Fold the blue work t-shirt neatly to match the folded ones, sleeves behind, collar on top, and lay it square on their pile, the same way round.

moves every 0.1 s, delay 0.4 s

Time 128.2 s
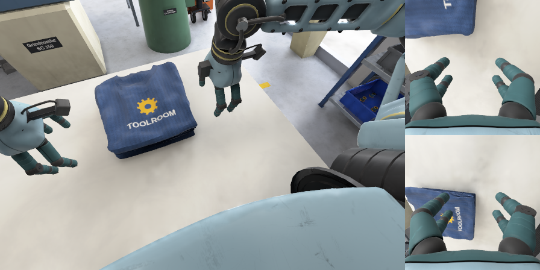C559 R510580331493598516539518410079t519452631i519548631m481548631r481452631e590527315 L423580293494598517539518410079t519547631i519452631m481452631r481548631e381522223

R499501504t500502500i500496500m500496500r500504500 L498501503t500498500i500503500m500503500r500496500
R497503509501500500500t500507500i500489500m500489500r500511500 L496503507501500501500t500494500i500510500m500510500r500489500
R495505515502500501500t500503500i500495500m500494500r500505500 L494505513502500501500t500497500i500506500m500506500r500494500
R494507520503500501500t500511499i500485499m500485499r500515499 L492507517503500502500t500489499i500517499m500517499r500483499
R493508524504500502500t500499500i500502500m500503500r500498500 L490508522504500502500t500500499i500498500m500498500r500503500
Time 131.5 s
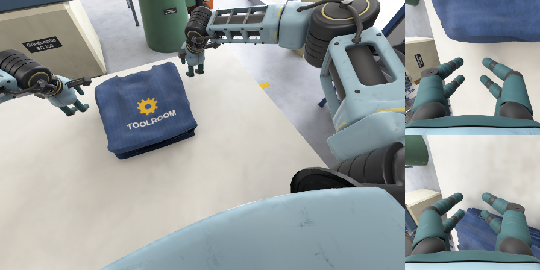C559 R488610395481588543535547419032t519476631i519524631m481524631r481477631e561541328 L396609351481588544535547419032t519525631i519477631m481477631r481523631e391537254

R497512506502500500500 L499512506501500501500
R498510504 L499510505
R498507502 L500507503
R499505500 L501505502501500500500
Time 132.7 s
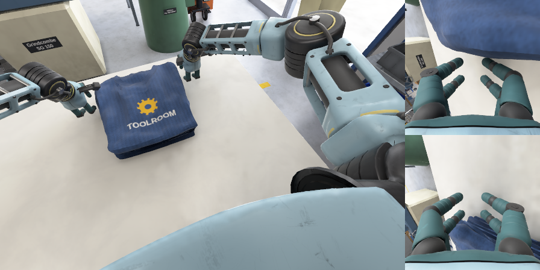C559 R485620400481587546535550421031t519476631i519523631m481523631r481477631e553548329 L395619357480587546535550421031t519524631i519476631m481477631r481523631e395544260

R493501495 L506501501e506500506
R493500495 L506500501
R492500495 L506500501
R492500496 L506500501
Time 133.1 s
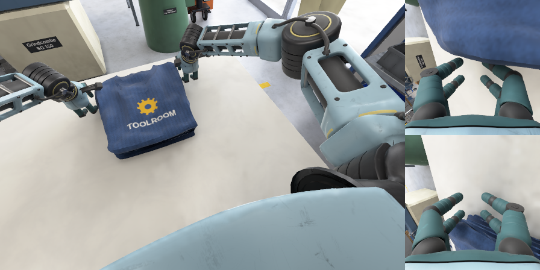C559 R483620399481587546535550421031t519476631i519523631m481523631r481477631e552548329 L397620358480587546535550421031t519524631i519476631m481477631r481523631e396544261

R493500496 L506501501
R494500496 L505501500
R495500496 L504500500
R496500496 L503500500
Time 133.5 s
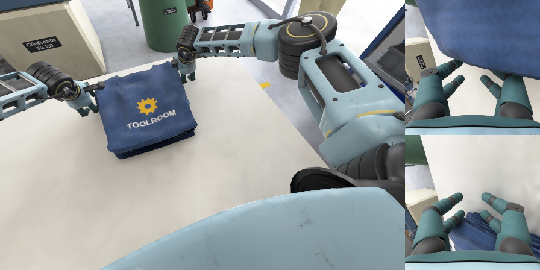C559 R480620398481587546535550421031t519476631i519523631m481523631r481477631e550548329 L398620358480587546534550421031t519524631i519476631m481477631r481523631e397544262

R497500497 L503499500
hold
hold
hold
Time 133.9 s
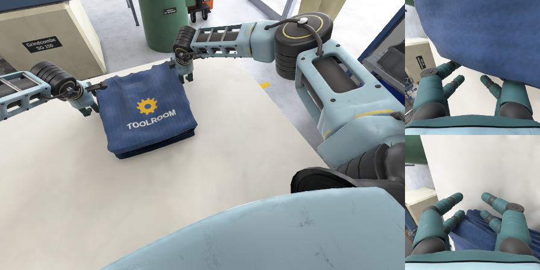C559 R478621397481587546535550421031t519476631i519523631m481523631r481477631e548548329 L400620359480587546535550421031t519524631i519476631m481477631r481523631e398544263

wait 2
R502499499 L500499498
R503498500 L499499498
R504498500 L497499497
R505498501 L496498497
R507498501 L495498496
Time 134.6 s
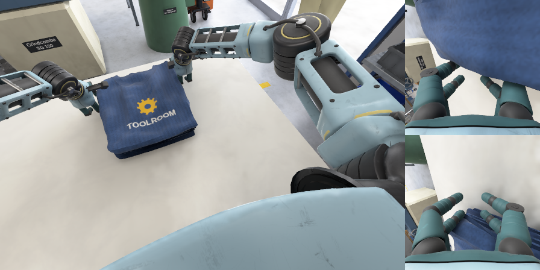C559 R477621397481587546535550421031t519476631i519523631m481523631r481477631e548549329 L400620359480587546535550421031t519524631i519476631m481477631r481523631e399544263

R508497501 L495497496
R508497502 L495497496
R509497502 L495497496
R509497502 L494497496
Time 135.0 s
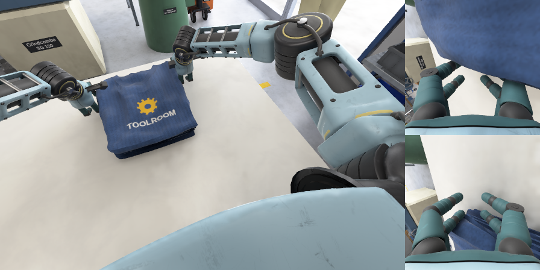C559 R478621398481587546535550421031t519476631i519523631m481523631r481477631e548548329 L399620359480587546535550421031t519524631i519476631m481477631r481523631e398544263

R509497502 L494497496
R509497502 L494497496
R508497502 L494497496
R507497502 L495498496
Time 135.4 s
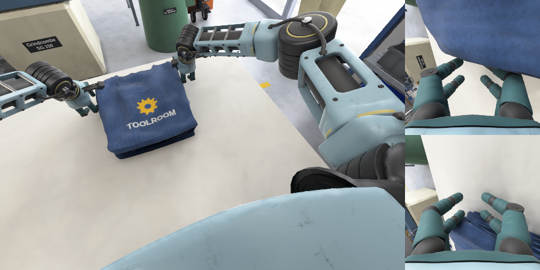C559 R481620399481587546535550421031t519476631i519523631m481523631r481477631e550548329 L398619358480587546535550421031t519524631i519476631m481477631r481523631e397543262

R506497502 L495498496
R505498501 L496498497
R505498500
hold
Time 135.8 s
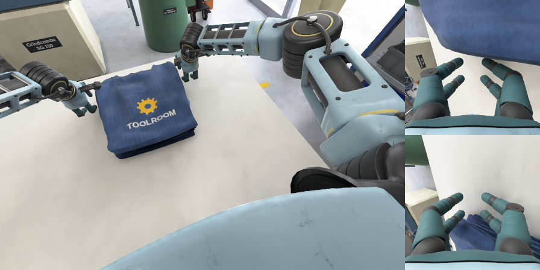C559 R483619400481587546535550421031t519476631i519523631m481523631r481477631e552548329 L396619357480587546535550421031t519524631i519476631m481477631r481523631e396543261

L499499498
R501499499
hold
hold
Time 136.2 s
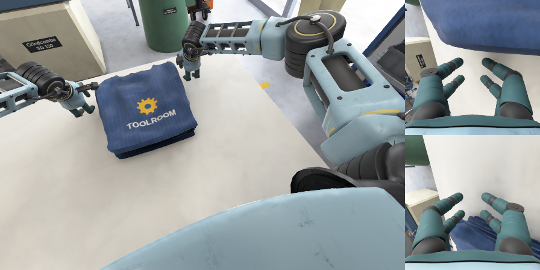C559 R485619400480587546535550421031t519476631i519523631m481523631r481477631e553548329 L394618357480587546535550421031t519524631i519476631m481477631r481523631e395543260

hold
R500498499t500503499i500496499m500496499r500504499 L501498500t500497499i500503499m500503499r500496499
R499497500501500501500t500510497i500486496m500486496r500515496e496496500 L501497501501500500500t500490497i500514496m500514496r500485496
R498496501t500505500i500496500m500496500r500505500e496497499 L501496502502500501500t500495500i500504500m500504500r500495500
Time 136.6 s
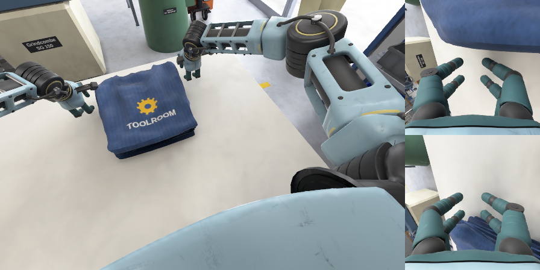C559 R485619401481587546535550421031t519476631i519523631m481523631r481477631e554548329 L394618356480587546535550421031t519524631i519476631m481477631r481523631e395543260

R498495501502500501500t500503501i500498501m500498501r500503501 L501496503t500497501i500502501m500502501r500497501
R498495501502500501500t500502502i500499502m500500502r500501502 L501496503502500501500t500498501i500500502m500500502r500499502
R498495501502500501500t500504501m500498501r500503501 L501495503502500501500t500496500i500502501m500502501r500497501
R498495501502500501500t500505500i500496500m500496500r500504500 L501495503502500501500t500495500i500503501m500503501r500496500
R497495501502500501500t500506500i500495500m500495500r500505500 L501496502502500501500t500496500i500504500m500504500r500495500
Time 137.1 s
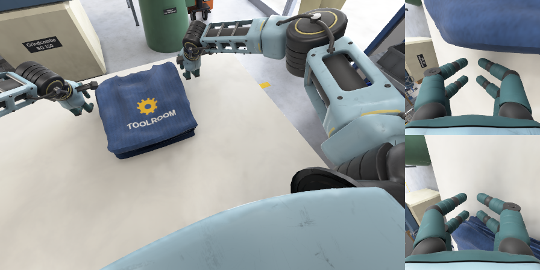C559 R485618401480586546534551421017t519483630i519516630m481516630r481485630e553547329 L394618357480586547534551421018t519517630i519484629m481484629r481515630e395543260

R497495500t500506500i500495500r500505500 L501496502t500496500i500505500m500505500r500495500
R497496500t500506500i500495500m500496500r500505500 L502497502502500501500t500495500i500505500m500505500r500495500
R498497499501500501500t500506500i500495500m500496500r500505500 L502497502i500505500m500505500r500495500
R498497499i500495500m500496500r500505500 L503498501t500496500i500505500m500505500r500495500
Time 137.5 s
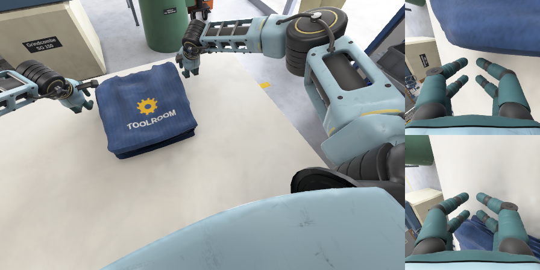C559 R484617402479585548534553422009t519488631i519513631m481513631r481488631e553546329 L394617359479585549534553422011t519512631i519485631m481486631r481512631e396542260

R498498498501500500500i500495500m500496500 L503498500t500496500i500505500m500505500r500496500
R498498498m500495500r500502500 L503498500i500505500m500505500
R497499497t500505497i500494497m500495498r500506497 L503499500t500493497i500512495m500512495r500488494
R496499497t500504498i500495498m500496498r500505498 L504499500t500489495i500517492m500517492r500482491
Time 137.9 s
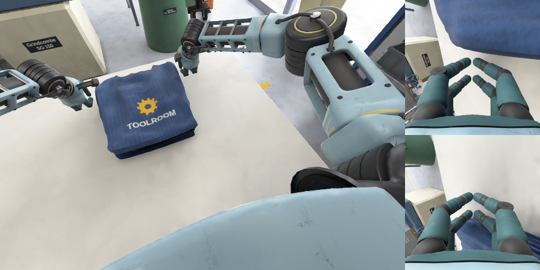C559 R483616402478584549533554423000t519494632i519508631m481509631r481494631e553546329 L394616360478584550533554423000t519507631i519491631m481491631r481507631e396542261

R495499496 L504500500t500495498i500506497m500506497r500492497
R495499496t500504498i500494497m500495497r500506497 L505499500t500497499i500504498m500505498r500494498
R495499496m500495498 L505499501m500504498r500495498
R494499496 L505499501
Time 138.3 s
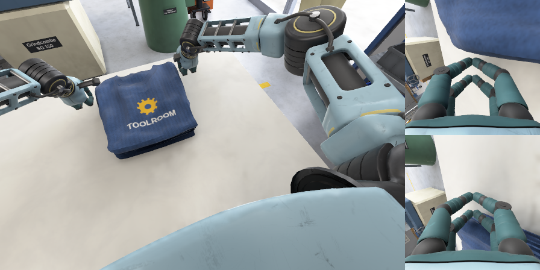C559 R482616402479584550534554423000t519495631i519507632m481507631r481495631e552546329 L395616360478584550533555423000t519505631i519494631m481494631r481505631e396542261

R494499496r500505498 L505499501t500497498
R493500496t500510496i500488494m500488495r500512494 L506499501t500498498r500495497
R493499495t500520489i500472483m500473484r500526483 L506499501
R493499495t500528481i500461469m500463470r500537469 L506499501t500493497i500511494m500512494r500488494
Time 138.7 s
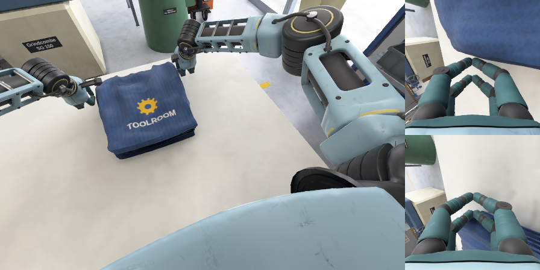C559 R480616401479584550534554423000t519495631i519507631m481508631r481495631e551546329 L397616361478584550533555423000t519505631i519493631m481493632r481505632e397542262

R493499495t500528480i500461468m500463469r500538468 L505500501t500482491i500526484m500527483r500473483
R493499496t500527481i500461468m500463470 L505500500t500474483i500537470m500538470r500462469
R493499496 L505499500t500474482i500537469m500538469r500462468
R493499496 L505499500i500538469m500538469r500462468
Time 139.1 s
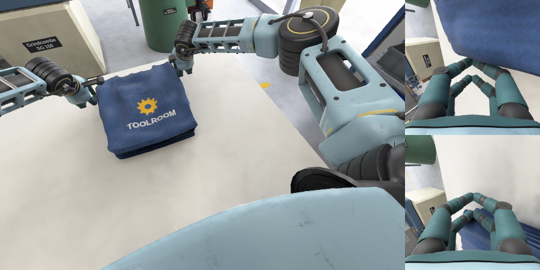C559 R478616400479584550534554423000t519497631i519507631m481506631r481496631e549546329 L398616361478584550533555423000t519506630i519493631m481493631r481505631e398542262

R493499495 L506499501t500475483
R494500495 L505499501
R495500496 L505499501
R495500496 L504499500
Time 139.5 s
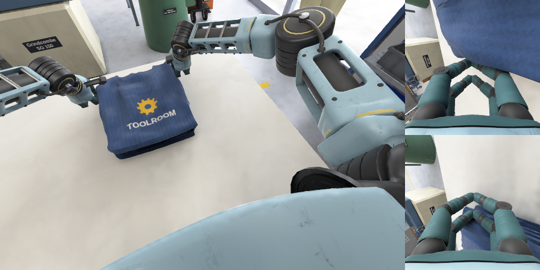C559 R476616399479584550534554423000t519497630i519507631m481506630r481496630e548546329 L400616362478584550533555423000t519503629i519494630m481494631r481504631e399542263

R496499497 L504499500
R496499497 L503499500
R497499497 L503499500
R498499497
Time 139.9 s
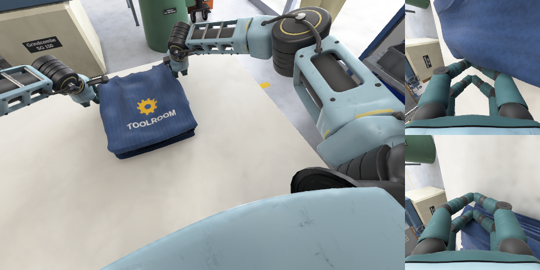C559 R474616398479584550534554423000t519497630i519507631m481506630r481496630e546546329 L401616363478584550533555423000t519503629i519494631m481494631r481504631e399542264

hold
hold
hold
hold
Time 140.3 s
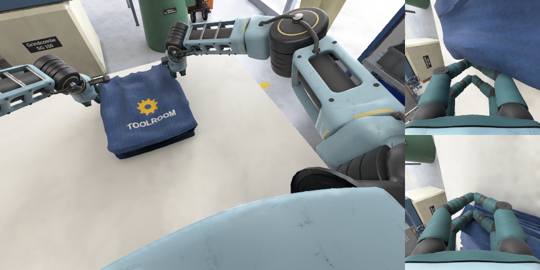C559 R472616398479584550534554423000t519497630i519507631m481506630r481496630e545546329 L402616363478584550533555423000t519503629i519494631m481494631r481504631e400542264

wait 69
R500500498 L501500499
R499500498 L502500499
R498500498 L503500500
R497499498
R497499497 L504499500
R497499497 L504499500
R497500497 L504500500
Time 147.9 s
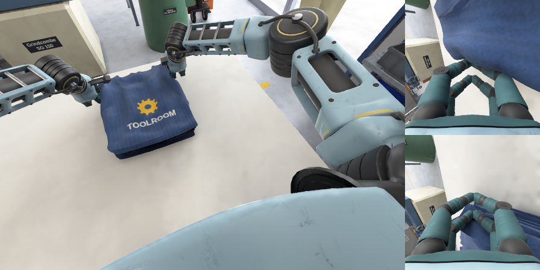C559 R472616397479584550534554423000t519497630i519507631m481506630r481496630e545546329 L402616363478584550533555423000t519503629i519494631m481494631r481504631e400543265

R497500497 L504500500
R497500497
L503500500
L502499499
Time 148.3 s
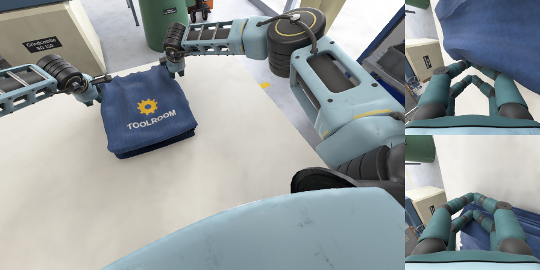C559 R471616397479584550534554423000t519497630i519507631m481506630r481496630e544547328 L403616364478584550533555423000t519503629i519494631m481494631r481504631e401543265

hold
hold
hold
hold
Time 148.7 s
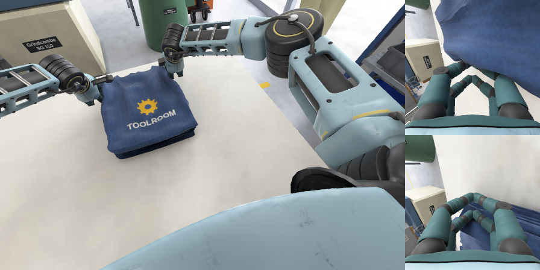C559 R470616397479584550534554423000t519497630i519507631m481506630r481496630e543547328 L404616364478584550533555423000t519503629i519494631m481494631r481504631e401543266

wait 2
R501499499
R502499499 L499499498
R503499500 L498499498
R504499500 L497499497
R505499501 L497499497
R506499501 L497499497
R506498501 L497499497
R507498501 L496498497
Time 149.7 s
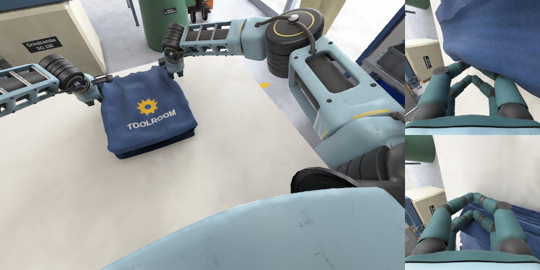C559 R470616397479584550534554423000t519497630i519507631m481506630r481496630e543547328 L404616364478584550533555423000t519503629i519494631m481494631r481504631e401543265

R507498502 L495498497
R508499502 L495498496
R508499502 L495498496
R508498501 L495498496
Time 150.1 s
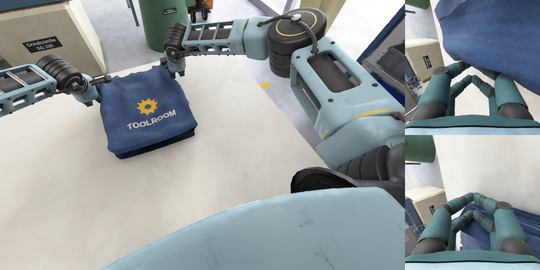C559 R471616397479584550534554423000t519497630i519507631m481506630r481496630e545547329 L403616363478584550533555423000t519503629i519494631m481494631r481504631e400543265

R508498502 L494498496
R508498502 L494498496
R509498502 L494498496
R509498502 L494498496
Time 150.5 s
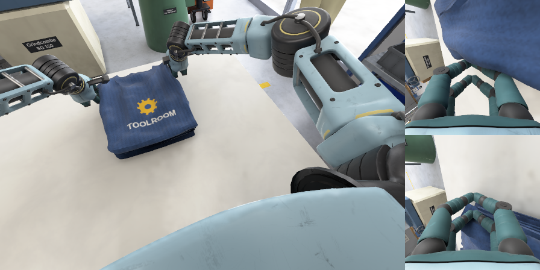C559 R474616398479584550534554423000t519497630i519507631m481506630r481496630e546546329 L401615363478584550533555423000t519503629i519494631m481494631r481504631e399542264

R509498502 L494498496
R509497502t500525484i500463472m500466474r500535473 L494498495t500477485i500536473m500536472r500464472
R509497502t500524484i500464473m500467475r500534473 L493498495t500478486i500535474m500535474r500465473
R510496502t500525483i500463471m500465473r500535472 L493497494t500477485i500536472m500536472r500464471
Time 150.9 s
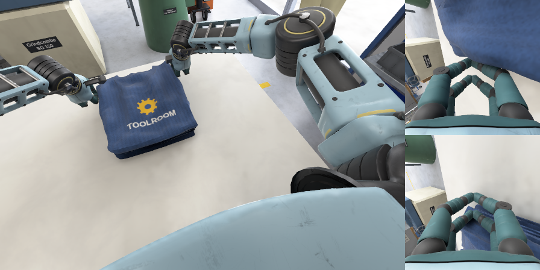C559 R476615399479584550534554423000t519497630i519507631m481506630r481496630e549546329 L399615362478584550533555423000t519503629i519494631m481494631r481504631e398542263

R512496501t500518489i500471480m500473482r500527481 L492496492t500483490i500528481m500528481r500472481
R513495501t500503496i500489493m500490494r500509494 L491495491t500498498i500509494m500509494r500492494
R514495500t500489500i500506499m500507500r500491500 L491495490t500511501i500492500m500492500r500510500
R513495500t500491501i500506501m500507501r500491501 L492495491t500510501m500492500r500510500
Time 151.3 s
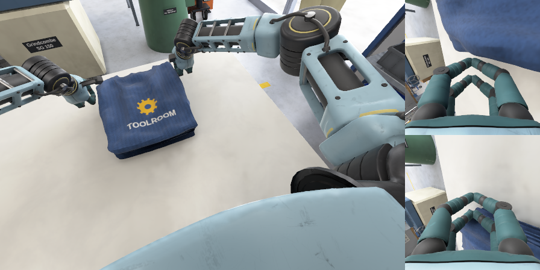C559 R479615400479584550534554423000t519497630i519507631m481506630r481496630e550546329 L397615361478584550533555423000t519503629i519494631m481494631r481504631e397542262

R512496499t500490501i500510501m500510501r500489501 L493496492t500510501i500489501m500490501r500512501
R509497499m500507501 L495497493i500493501r500507501
R506498499 L496497495
Ri500502500m500501500 Li500499500m500499500
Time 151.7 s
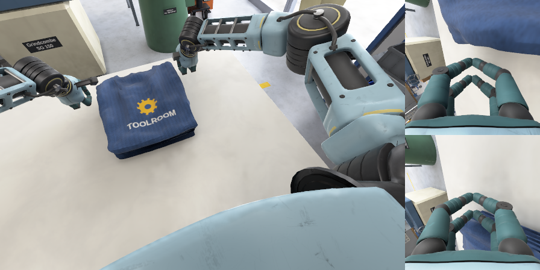C559 R483613401479584550534554423000t519491630i519508630m481508630r481493630e555545329 L394613358478584550533555423002t519509630i519492630m481491630r481508630e394541259

L500499498
Rt500501500i500499500m500499500r500501500 Lt500499500
Lm500501500
Li500501500r500499500
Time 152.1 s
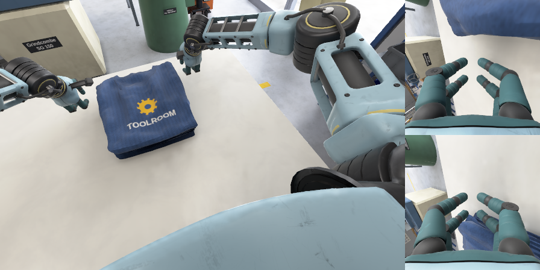C559 R486613401479584550534554423016t519484631i519516631m481516631r481484631e556545329 L392613357478584550533555423017t519517631i519484631m481483631r481516631e393540257

R501497498t500499500i500501500m500501500r500499500 L501498498t500501500i500499500m500499500r500501500
R503495496 L501495496m500499500
R505492494499500500500t500496500i500503500m500503500r500497500 L501492493499500499500t500503500i500497500m500497500r500503500
R506489492i500503500m500503500 L502489490
R507486490498500499500t500495500i500505500m500505500r500495500 L502486488498500499500t500505500i500496500m500495500r500505500
R508485489498500499500 L502484487498500499500
R509483487497500499500t500495500i500506500m500506500r500494500 L502482486497500499500t500506500i500494500m500494500r500506500
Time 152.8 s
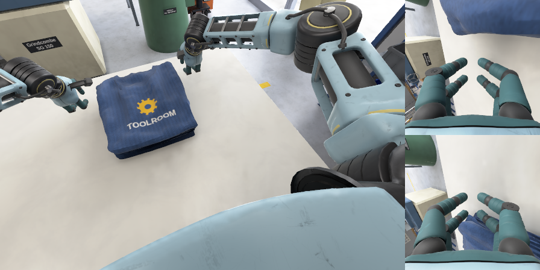C559 R486612401479584550534554423017t519484631i519516631m481516631r481484631e557544329 L392612356478584550533555423018t519517631i519483631m481483631r481517631e393540257

R511482486497500499500e512486497 L503481484
R511481485497500499500t500494500i500507500m500507500r500493500e512487497 L504480483497500499500t500506500i500493500m500494500r500506500
R512480485497500499500i500505500m500505500r500495500 L504479482497500499500
R511480484497500499500t500494500i500507500m500507500r500493500 L504479482497500498500t500506500i500494500m500494500r500506500
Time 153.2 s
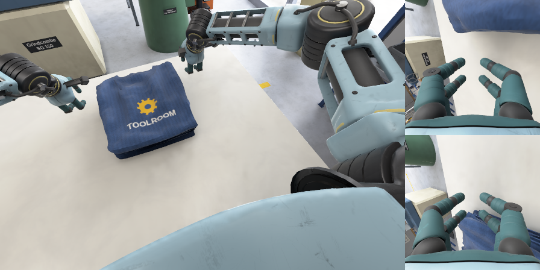C559 R488609399479585548534553422026t519479631i519521631m481521631r481479631e560542329 L393608353479585549534553422026t519521631i519480631m481479631r481521631e391538254

R511480484497500498500 L504480481497500498500r500505500
R510481483497500498500t500494500i500506500m500506500r500494500 L505481481497500498500t500505500i500494500m500494500r500506500
R510483482497500498500 L505483481496500499500r500505500e497489490
R510484482496500499500t500494500i500505500m500506500r500494500 L506484481496500499500t500505500i500494500m500494500r500506500e498489491
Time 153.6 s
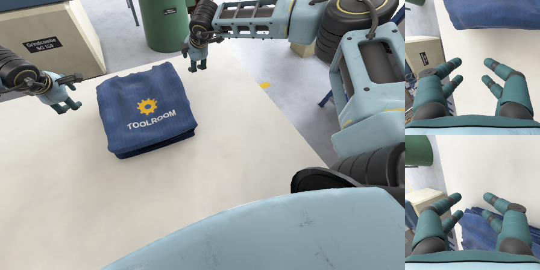C559 R492602394480587546534550420040t519472631i519528631m481528631r481472631e566537327 L394602348480587546534550421040t519528631i519472631m481472631r481527631e388533249

R510486481496500499500i500504500m500504500r500496500 L506485481496500499500
R510486480496500499500t500495500i500506500m500506500r500494500 L508486480496500498500t500506500i500494500m500494500r500506500
R510487478496500498500 L508487479
R511487476496500498500t500495500i500506500m500506500r500494500 L509487477496500498500t500506500i500494500m500494500r500506500
